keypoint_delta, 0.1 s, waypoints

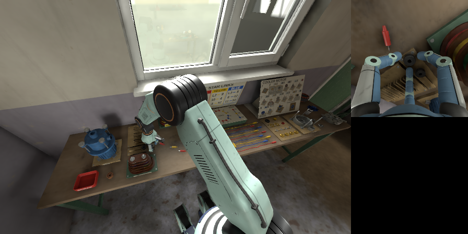R -156 681 402, -1 100 1, -80 0 -60, 40, tips 0 -28 146, 24 14 147, -24 14 147. Base. Head -26 46. Camera 1428, 0 72 70, 100 0 0

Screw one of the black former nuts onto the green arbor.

R500507500492500494508500506t500504500i495497500m504497500 B500500500
